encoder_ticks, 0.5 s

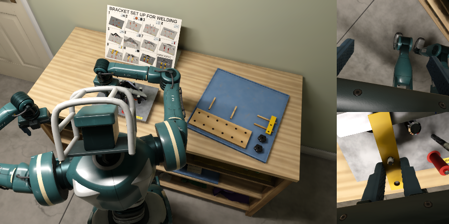R joints 88 18 -86 84 -93 93 99, 492 -40 97, 1 0 -100, -54 -84 0, 23. L joints 102 70 -90 127 -79 97 -122, 347 269 156, 0 0 -100, 0 -100 0, 110. Torso joints 373. Base. Camera -363 -70 1200, 52 -17 -84, -29 -96 1
3046,2252,1074,3009,989,3110,3176,23,3211,2839,1027,3497,1144,3148,665,110,373,0,0,2048

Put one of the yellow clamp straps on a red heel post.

3041,2252,1072,3009,985,3106,3175,38,3211,2839,1027,3497,1144,3148,665,110,373,0,0,2048
